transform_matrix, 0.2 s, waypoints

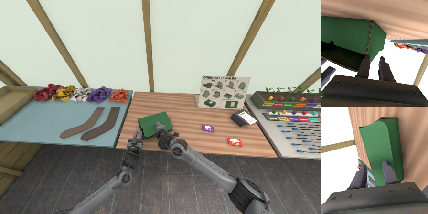R 656 42 144, 78 23 -59, -56 -16 -81, 43. L 630 184 91, 98 -2 -18, 2 100 -1, 26. Base. Camera 240 5 801, 68 4 -74, 6 -100 0
right matrix: 0.281 -0.562 0.778 0.656 -0.960 -0.165 0.227 0.042 0.000 -0.810 -0.586 0.144; gripper: 0.043
left matrix: -0.181 0.022 0.983 0.630 -0.010 1.000 -0.024 0.184 -0.983 -0.015 -0.181 0.091; gripper: 0.026
base: 0.000 0.000 0.000

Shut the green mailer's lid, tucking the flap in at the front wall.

right matrix: 0.364 -0.590 0.721 0.640 -0.931 -0.232 0.280 0.044 0.002 -0.774 -0.634 0.144; gripper: 0.083
left matrix: -0.207 0.023 0.978 0.625 0.003 1.000 -0.023 0.184 -0.978 -0.002 -0.207 0.081
